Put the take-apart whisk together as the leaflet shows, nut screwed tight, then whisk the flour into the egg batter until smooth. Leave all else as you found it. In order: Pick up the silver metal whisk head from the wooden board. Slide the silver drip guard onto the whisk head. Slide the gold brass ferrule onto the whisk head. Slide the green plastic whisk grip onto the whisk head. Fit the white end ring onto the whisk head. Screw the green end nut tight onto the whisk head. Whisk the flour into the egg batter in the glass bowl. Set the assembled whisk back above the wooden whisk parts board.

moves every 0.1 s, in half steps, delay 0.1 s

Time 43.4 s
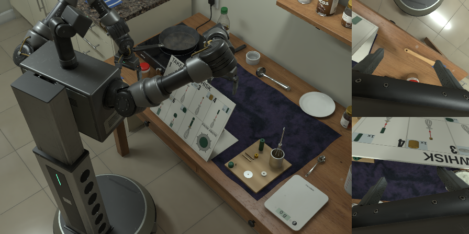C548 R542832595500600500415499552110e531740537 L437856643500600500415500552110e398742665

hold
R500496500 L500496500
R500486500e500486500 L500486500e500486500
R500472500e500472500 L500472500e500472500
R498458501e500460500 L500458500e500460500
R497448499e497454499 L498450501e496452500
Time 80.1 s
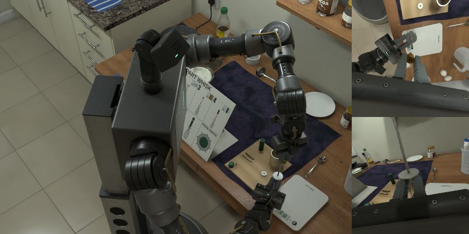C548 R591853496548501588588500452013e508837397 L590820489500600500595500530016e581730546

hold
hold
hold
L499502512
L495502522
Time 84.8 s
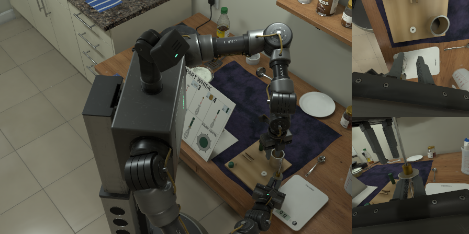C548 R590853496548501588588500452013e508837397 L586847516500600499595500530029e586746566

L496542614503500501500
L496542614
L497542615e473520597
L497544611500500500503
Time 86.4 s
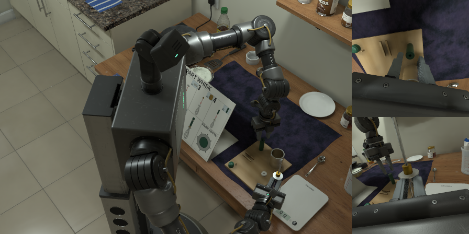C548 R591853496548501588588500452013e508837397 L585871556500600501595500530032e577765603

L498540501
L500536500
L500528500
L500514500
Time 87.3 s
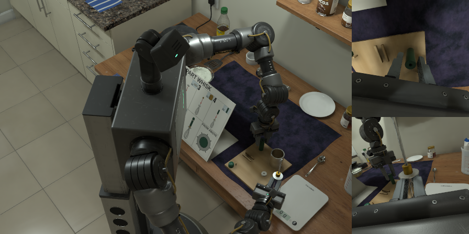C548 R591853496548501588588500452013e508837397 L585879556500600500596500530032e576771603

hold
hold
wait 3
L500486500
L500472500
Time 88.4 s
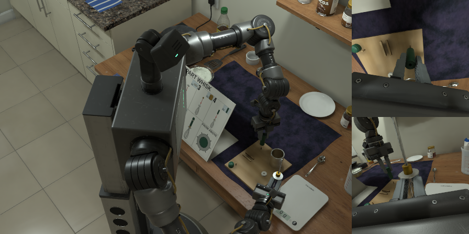C548 R591853496548501588588500452013e508837397 L585867556500600499595500530020e576764605

L503410453e515438469
L507420431
L507428418
L508428411
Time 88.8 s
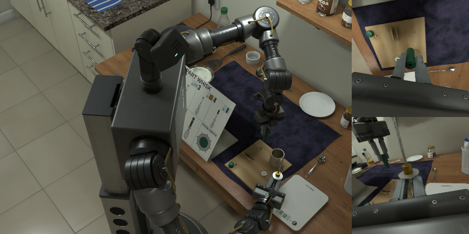C548 R591853496548501588588500452013e508837397 L586848543500600500595500530020e580749596

L508428409
L506430410
L508430411497500499500e509448428
L508430411
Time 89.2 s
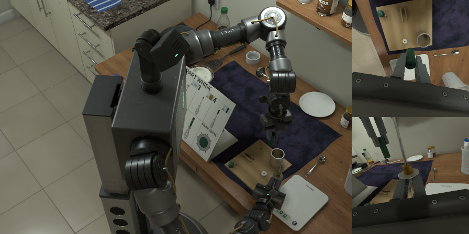C548 R591853496548501588588500452013e508837397 L587834525500600499595500530020e583740580

L508428409
L506430410e496450418
L508430409e487434416
L508432409498500501500e482436416
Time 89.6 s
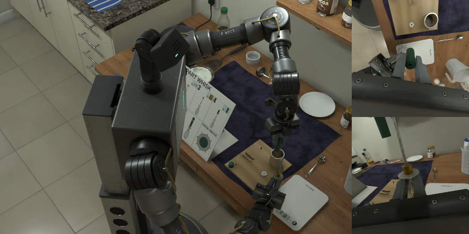C548 R591853496548501588588500452013e508837397 L589819507500600499595500530020e582728564

L506448416e484458424
L505470428
L504490446
L503502463
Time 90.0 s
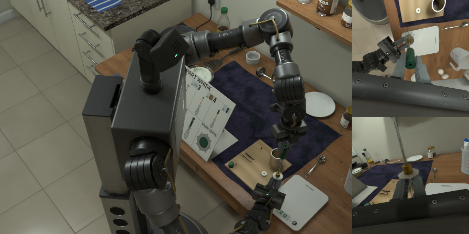C548 R590853496548501588588500452013e508837397 L590812493499600498595501530020e580723553

L503506481
L499502494
hold
hold
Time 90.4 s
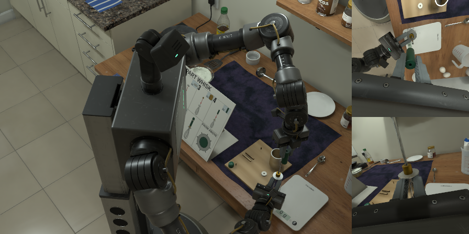C548 R591853496548501588588500452013e508837397 L590813489500600498596501530020e579724548

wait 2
L501500506
L498502514
L495502522
L494504525
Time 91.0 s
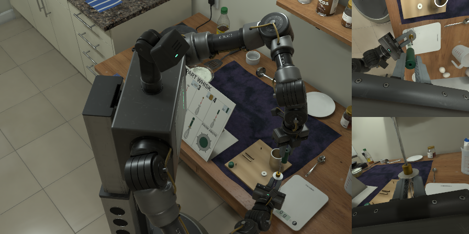C548 R591853496548501588588500452013e508837397 L590813491500600498595501530020e580724550

L497506519
L500508509
L498506501
hold
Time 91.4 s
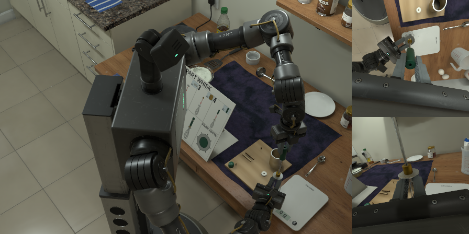C548 R591853496548501588588500452013e508837397 L589814494500600498596501530020e580724553

hold
hold
hold
L501500502
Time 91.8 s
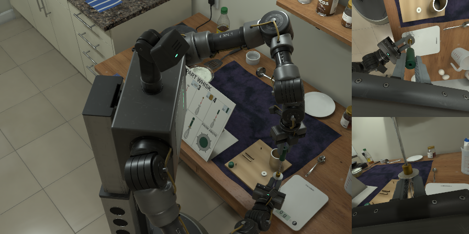C548 R591853496548501588588500452013e508837397 L589814494500600498596501530020e580725552

hold
L500502500
L500504500
L500504500
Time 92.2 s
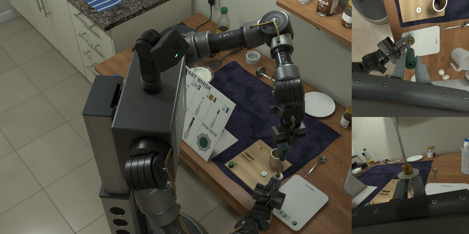C548 R591853496548501588588500452013e508837397 L589815494500600498596501530020e580725553

L500504500
L500504500
L498506501
hold
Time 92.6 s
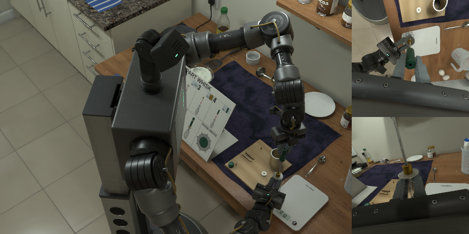C548 R591853496548501588588500452013e508837397 L589816494500600498596501530020e581726552

hold
L500500500
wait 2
L500510500
L500524500
L499546498
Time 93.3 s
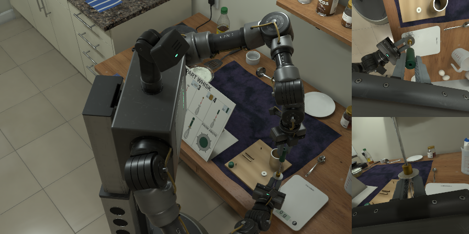C548 R591853496548501588588500452013e508837397 L589817494499600498596501530020e581727552

L499560498e510536487
L499570498
L499566498
L499554498
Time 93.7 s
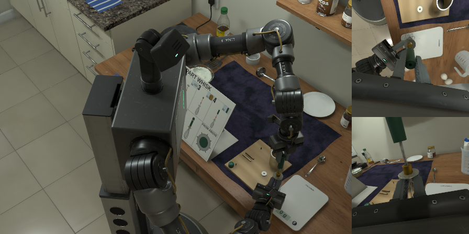C548 R591853496548501588588500452013e508837397 L589828493499600498596501530020e583733550

L500536500499500498513
L500518500
hold
hold
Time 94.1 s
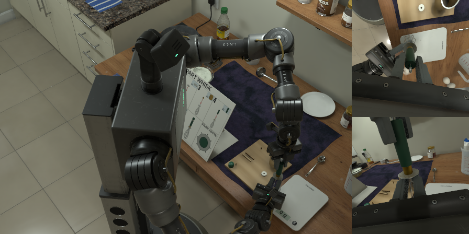C548 R591853496548501588588500452013e508837397 L589836493499600498595501530031e584740550

hold
hold
L497494512
L492492526
L485498546
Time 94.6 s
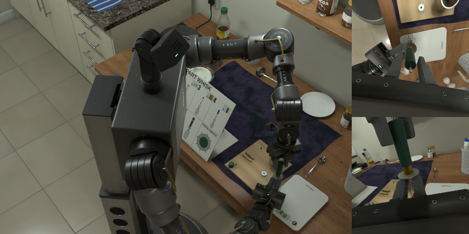C548 R591853496548501588588500452013e508837397 L589836494500600498595501530033e584739550

L483514560
L485550566e506528548
L489586560503500501500
L492608556
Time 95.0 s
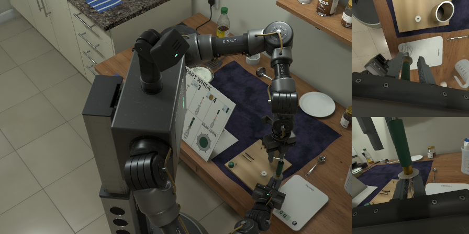C548 R590853496548501588588500452013e508837397 L586839505500600498595500530033e585741560

L493612553
Re499500498 L492610556502498499500e501578532
L491606554e498570525
L493602543e496570519
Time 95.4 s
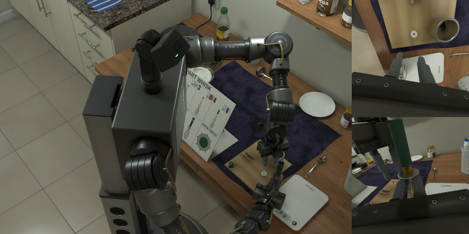C548 R591853496548501588588500452013e508837397 L585861515499600499595501530033e586757566

L497590523e491578515
L498570510e490574511
L499546503e492550506
L500520500e496526500
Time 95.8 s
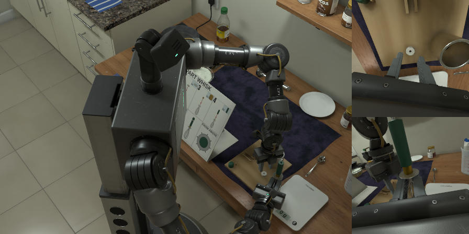C548 R591853496548501588588500452013e508837396 L584880522500600500595501530033e585771569

hold
L498500501
L498500501
hold
